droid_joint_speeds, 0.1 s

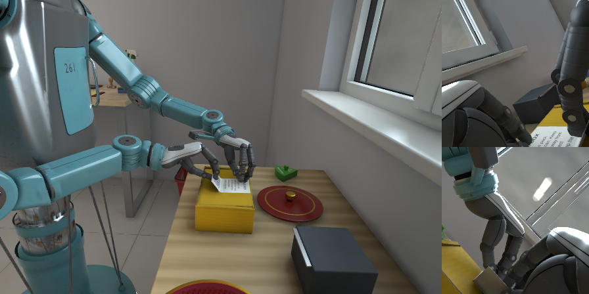R joints 2 13 -44 105 108 50 -105, 467 -87 819, 70 -8 -71, 71 3 70, 0, tips 15 39 123, 21 52 125, 4 49 125. L joints 45 8 -53 59 103 -29 -57, 547 -86 807, 6 -60 -80, -56 64 -53, 0, tips 14 -41 122, 22 -50 125, 4 -48 125. Torso joints 301. Base. Camera 377 -707 1134, 16 92 -35, 99 -15 4

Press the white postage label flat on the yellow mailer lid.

[0.00, 0.00, 0.00, 0.04, 0.03, 0.01, -0.04, 1.00, 0.010, -0.030, 0.010, 0.000, 0.010, 0.000, 0.000, 0.010, 0.010, 0.00, 0.00, -0.01, 0.01, -0.01, 0.01, 0.01, 1.00, 0.000, 0.000, 0.000, 0.000, 0.000, 0.000, 0.000, 0.000, 0.000, 0.000, 0.000, 0.000, 0.00]
